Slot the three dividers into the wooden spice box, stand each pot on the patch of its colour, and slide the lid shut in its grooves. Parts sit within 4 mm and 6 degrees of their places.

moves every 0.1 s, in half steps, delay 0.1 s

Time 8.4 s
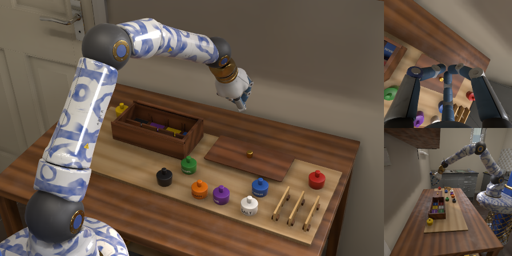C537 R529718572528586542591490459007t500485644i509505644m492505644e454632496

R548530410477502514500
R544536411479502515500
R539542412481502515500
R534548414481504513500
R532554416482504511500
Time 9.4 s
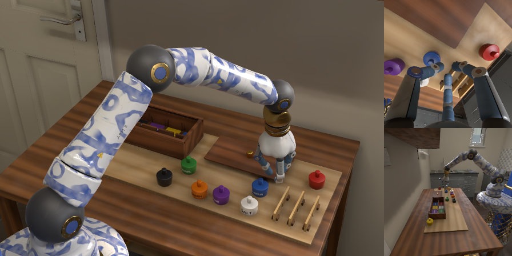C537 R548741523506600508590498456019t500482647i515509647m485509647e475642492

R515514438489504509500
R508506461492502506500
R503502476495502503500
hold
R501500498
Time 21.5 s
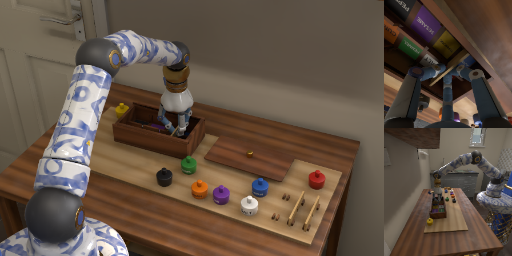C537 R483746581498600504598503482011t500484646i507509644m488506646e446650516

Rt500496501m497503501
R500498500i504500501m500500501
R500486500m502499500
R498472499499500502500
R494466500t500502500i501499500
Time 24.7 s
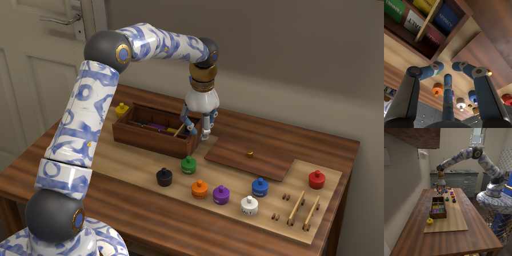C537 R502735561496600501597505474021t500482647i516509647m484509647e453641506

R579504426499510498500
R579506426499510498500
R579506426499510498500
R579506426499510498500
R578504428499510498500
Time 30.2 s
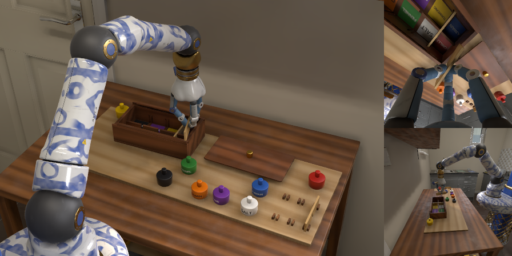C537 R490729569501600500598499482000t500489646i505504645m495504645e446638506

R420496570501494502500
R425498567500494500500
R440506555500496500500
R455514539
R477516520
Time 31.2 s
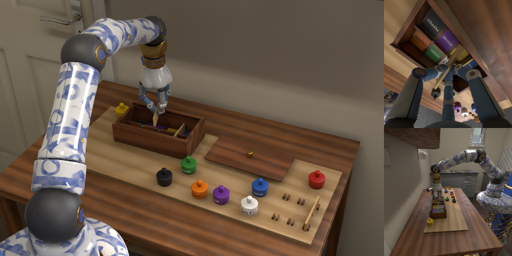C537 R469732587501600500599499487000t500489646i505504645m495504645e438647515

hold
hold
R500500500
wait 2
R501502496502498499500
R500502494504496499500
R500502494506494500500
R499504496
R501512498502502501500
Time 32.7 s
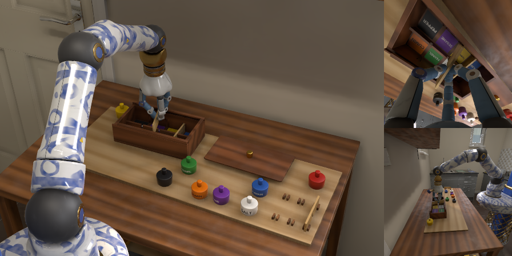C537 R469737587501600504597500477000t500490646i505504645m495505645e437646514

R499520498500524500500
R499524498500512500500
R499526498500504500500
R501528498
R501524498
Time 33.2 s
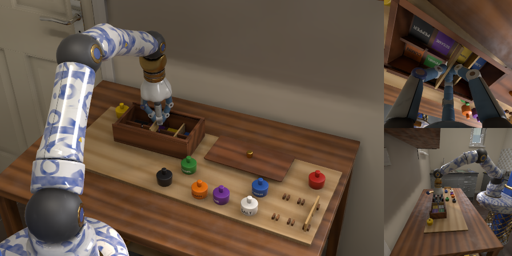C537 R469742587502600504592500460000t500490646i505504645m495505645e436648516

R499520498
hold
hold
R499504498
hold
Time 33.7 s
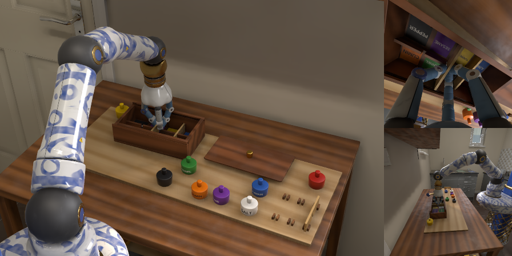C537 R469745587502600504592500460000t500490646i505504645m495504645e436649517

Rt500518490i479487484m520487484
R499502498t500506497i492495495m507495495
R499500498t500499500i501500500m499500500
Rt500499500i501500500m499500500
Rt500499500i501500500m499500500
Rt500498499i501501499m499501499
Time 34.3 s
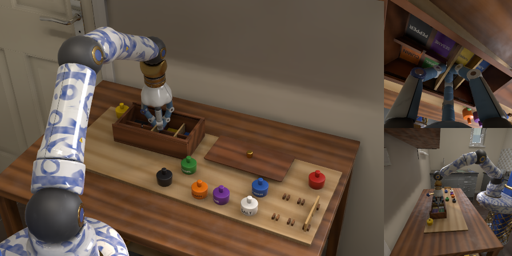C537 R469745586502600504592500460004t500487646i507506646m494506646e436649517

Rt500495499i506503499m494503499
Rt500493500i508503500m491504500
Rt500496501i508503501m491503501
Rt500499501i504501501m495501501
hold
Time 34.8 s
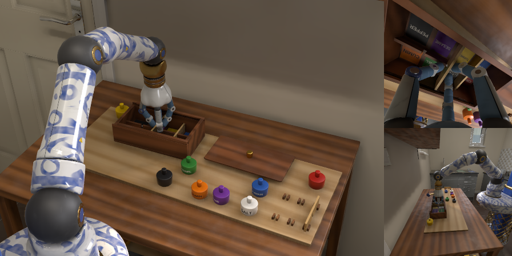C537 R469745586502600504592500460017t500482646i513508646m487509645e436649517

R500498500
R500486500
R500472500
R497468503499500504500
R493472504500500508500
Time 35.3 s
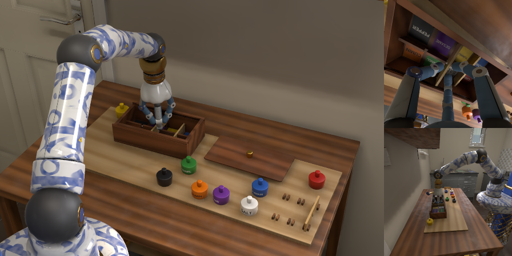C537 R469741587501600504592500460020t500482647i515509646m484509646e436648516

R490484505499500510500
R490496505500500508500
R495508503500500506500
R498516501
R500520500
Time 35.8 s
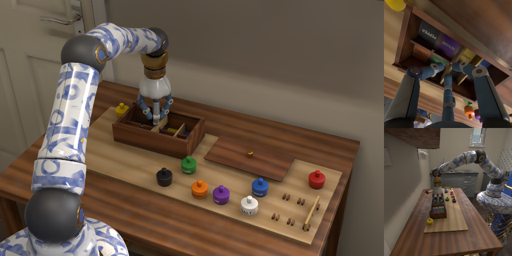C537 R467740588494600504592507460020t500482647i515509646m484509646e438648516

R500522500
R500524500m500500501
R500526500i501500501
R500522500
R500518500
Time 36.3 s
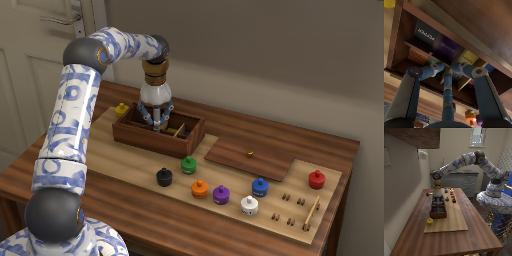C537 R467745588494600504592507460019t500482647i514509646m484509646e438650517

R498512499i503501502
Rm499501501
hold
hold
R500490500m498501501
R501474498
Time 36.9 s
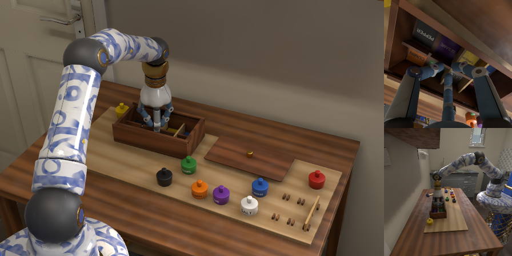C537 R467746588495600504592507460019t500482647i515509647m486509646e438651518

R506454495i501500500m499500500
R515444486i500500499
R541454467i499500499
R567472445498502499500
R580488434
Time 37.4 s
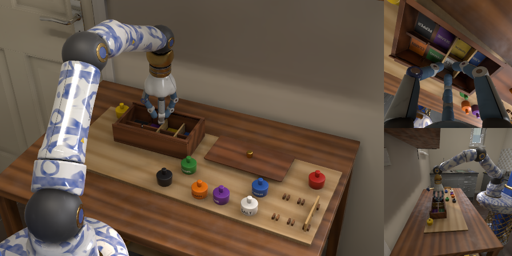C537 R473735583495600504592507460021t500482647i516509647m484509647e440645513

R582498431499502498500
R582502431
R582504431
R582506431498502499500
R582506431497502497500
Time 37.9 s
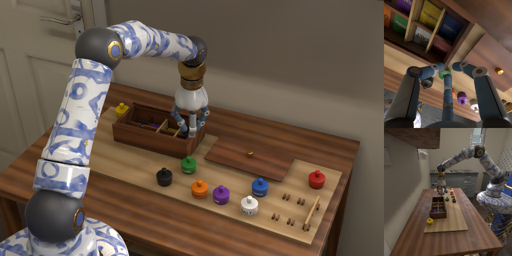C537 R495735564496600504591505459021t500482647i516509647m484509647e448639506

R583504431
R583504431499502498500
R582504431
R581504433499502498500
R581506433
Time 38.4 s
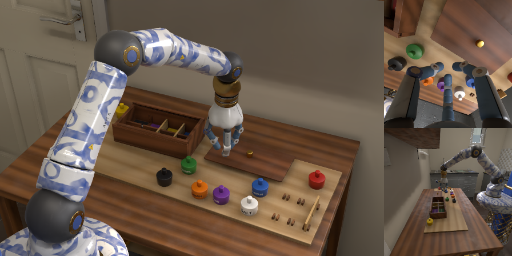C537 R517736545498600502590503457021t500482647i516509647m484509647e459638500

R582506431499502498500
R582504431
R582504431499502498500
R583504431
R583506431499502498500
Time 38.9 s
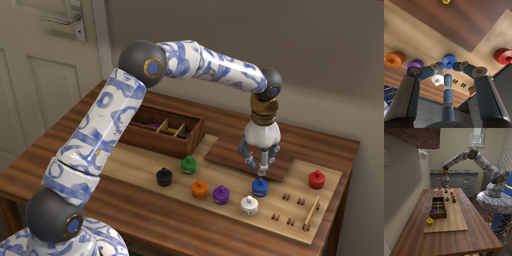C537 R537738529499600502590502456021t500482647i516509647m484509647e471641495

R582506431
R582506431499502498500
R581508433
R578512436
R559522449
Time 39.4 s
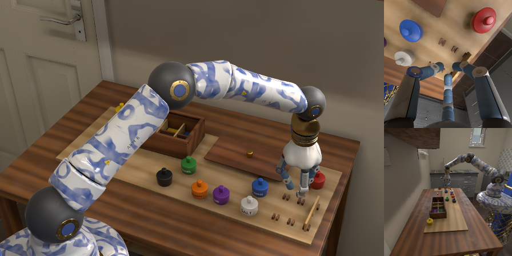C537 R561740508500600501589501455021t500482647i516509647m484509647e486650488

R540530466
R519528485
R507520496
R500510500501500498500
hold
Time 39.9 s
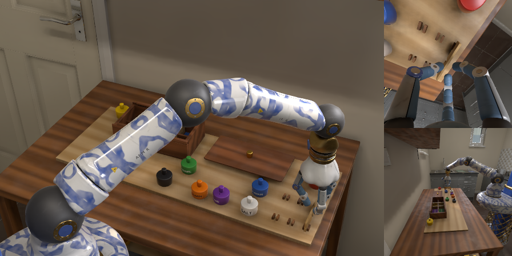C537 R569746502500600501589500455021t500482647i516509647m484509647e493657484

hold
R500508500
R501518498498500499500t500503500i498498500m503498500
R499522498t500505500i496497500m505497500
R498522499t500505500
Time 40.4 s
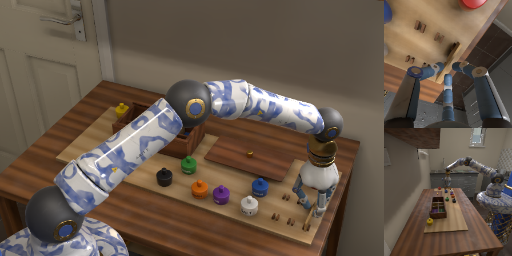C537 R569749502501600500589499455018t500483647i515509647m485509647e493658484

R500516500t500505500i495497500m505497500
R500512500t500505500i495498500m505497500
Rt500501500i495497500m505497500
R500502500i500500499m505497499
Rt500503499i499498499m502498499
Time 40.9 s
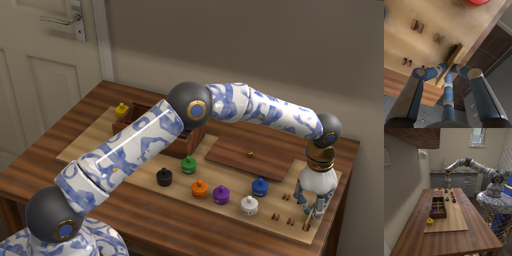C537 R569752502501600500589499455006t500487648i509506647m492506648e494660485

Rt500513494i489493493m511492492
Rt500521488i478486484m521487483
Rt500526483i472483477m527482476
Ri475484479
Ri475484478m526483477
Rt500524485
hold
R500490500
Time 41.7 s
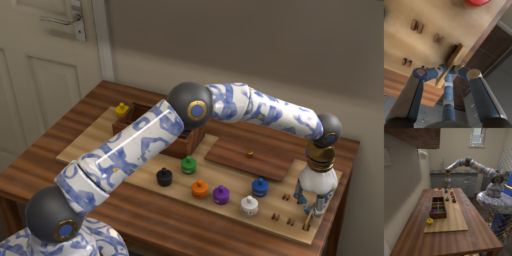C537 R569752502501600500589499455000t500490646i505505645m495504645e494660485

R500474500
R494454505
R483434514e474466509
R462430530500496500500
R439440550500494500500
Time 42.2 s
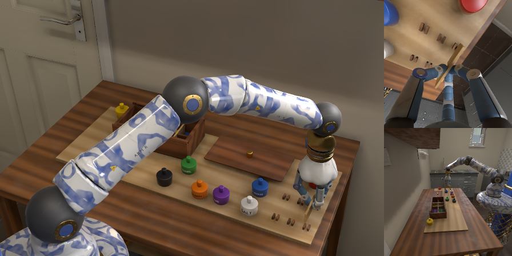C537 R567743503501600500589499455000t500490646i505505645m495505645e491655485

R423460562500492500500
R415478568499492502500
R412488570499490502500
R412492571499490502500
R412494571499492502500
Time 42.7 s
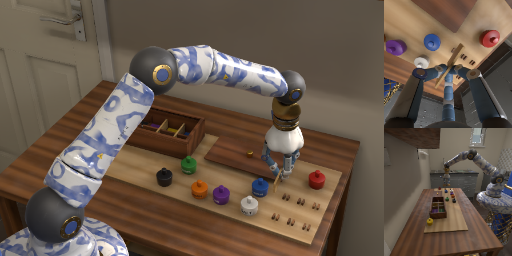C537 R547733519501600500592499462000t500490646i505505645m495505645e475642491

R414494570500492500500
R414494570500490500500
R412494571499490502500
R412494571499492502500
R414494570500492500500
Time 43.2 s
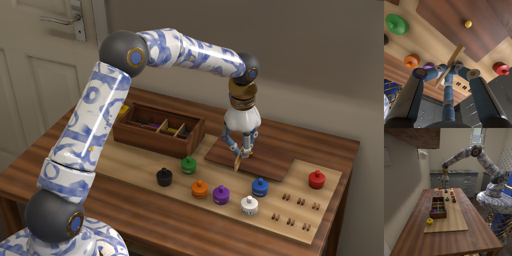C537 R523732539501600500595499470000t500490646i505505645m495505645e461636497

R412494570500490500500
R412494571499490502500
R414494570499492502500
R414494570500492500500
R412494571502490501500
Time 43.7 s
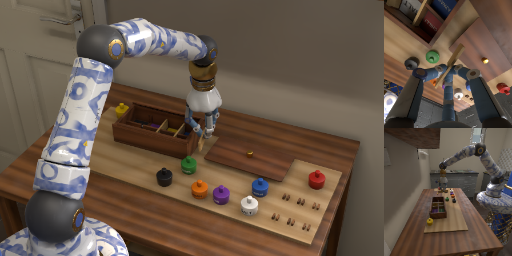C537 R500730558501600500597499477000t500490646i505505645m495505645e449635502

R412494571502490501500
R414494570500492500500
R414494570500492500500
R412496571502492501500
R412496570501492502500
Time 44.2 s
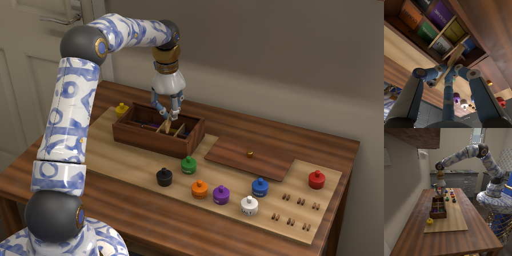C537 R476729577501600500599499486000t500490646i505505645m495505645e440639509

R422500564
R436508554500498500500
R455514537
R478518518
R494516505
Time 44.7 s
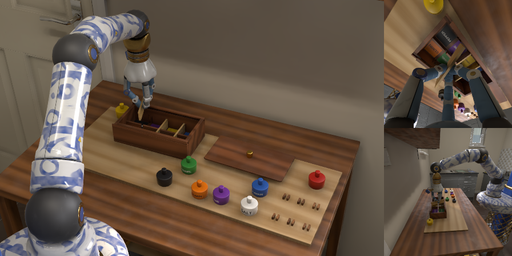C537 R457730592501600500599499489000t500490646i505505645m495505645e433648516

R500508500
hold
hold
hold
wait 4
R499502498504498499500
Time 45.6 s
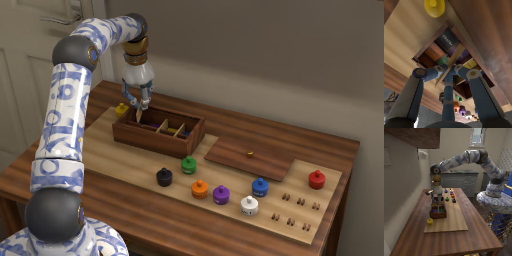C537 R457732593501600500599499489000t500490646i505505645m495505645e433649517

R497508495506496500500
R497514497504500501500
R498522499500508500500
R500522500500520500500
R501518498500530500500
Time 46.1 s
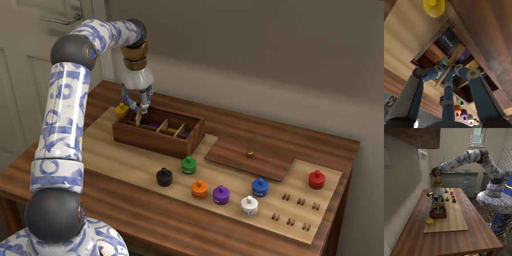C537 R456736592501600503599500486000t500490646i505505645m495505645e432648516

R501514498500534500500
R498518499500532500500
R498522499500522500500
R500526500500512500500
R500528500
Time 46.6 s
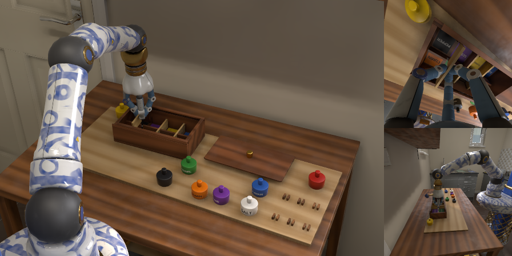C537 R456740592501600503593500462000t500490646i505505645m495505645e431650518

R500526500
R500522500
R500518500
R500512500
hold
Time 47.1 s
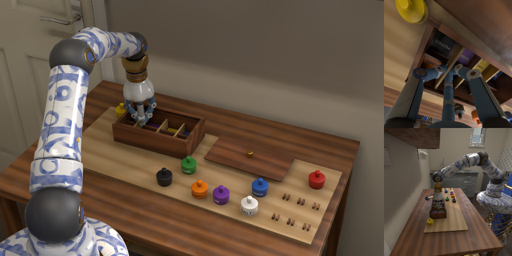C537 R456745592501600503592500461000t500490646i505505645m495505645e431652519

hold
R500502500500500500500t500519489i481487485m520487484
Rt500507497i493495496m508495496
Rt500499500i501500500m499500500
Rt500499500i501501500m499501500
Rt500499499i501501499m499501499
Rt500498499i501501499m499501499
Rt500495500i505502500m494503500
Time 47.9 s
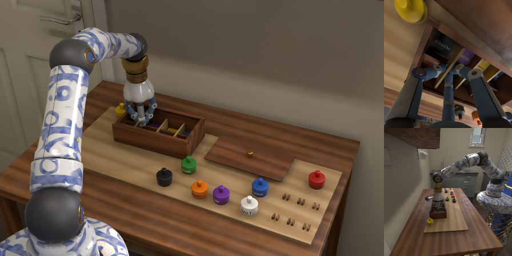C537 R456746592501600503592500461005t500487647i507506645m493506646e431652519

Rt500494500i506502501m493502501
Rt500497500i507502502m493502501
Rt500499500
R500496500
R500484500
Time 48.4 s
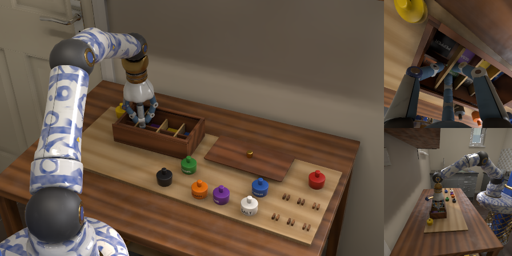C537 R456746592501600503592500461018t500482646i514509646m486509646e431652519

R500470500i501500500
R495466503501500504500
R492470506500500506500
R490482505500500508500
R490496505502500509500
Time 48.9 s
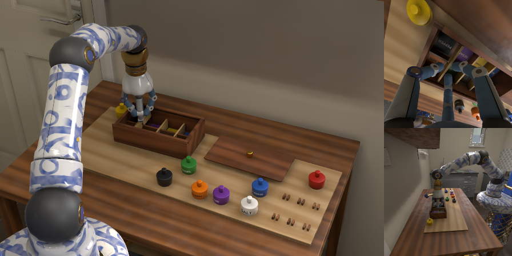C537 R455739593499600503592502461020t500482647i515509647m485509646e431650518

R495508503500500506500
R498516501
R500522500
R500522500
R501526498
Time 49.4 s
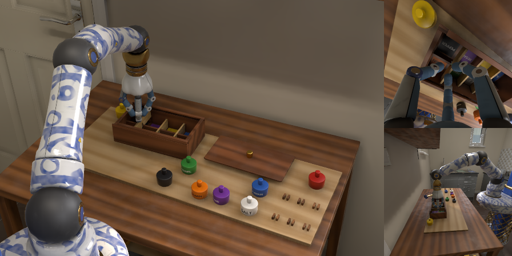C537 R454741594495600503592506461019t500482647i515509646m485509646e433652519

R500528500m498500501
R500524500
R498520499i501501501
Rm498500501
R500508500
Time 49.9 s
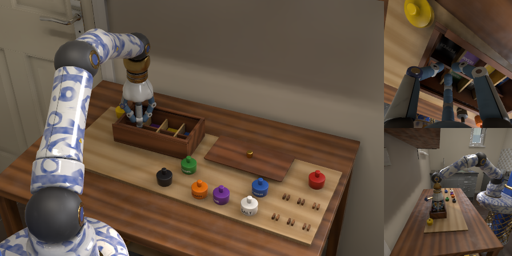C537 R454746594495600503592506461019t500482647i515508646m486509646e433654520

R500508500
Ri502501502m497501502
R498506499i502502502
R498492499m496501502
R500474500t500499500i504502502m495501502
R509452497i502501500m498501500
R520442489502502501500i500500499m500500499
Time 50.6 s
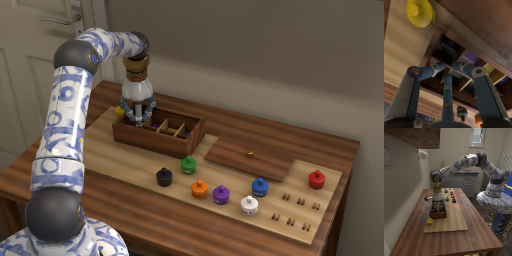C537 R453744594495600503592506461022t500482647i516510648m483509648e433653519

R549454475501510502500m502500499
R579470459503518503500
R596486452505526504500
R599494448505530504500
R599500450507534504500
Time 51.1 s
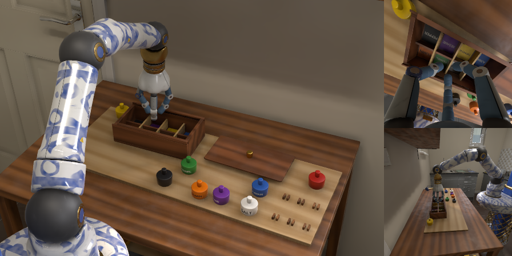C537 R469734586493600507586509450022t500481647i517510647m483510647e439644513

R599502450507534504500e534486479
R599500448508534502500
R599502450508534502500
R599502448507536504500
R599502448505536504500
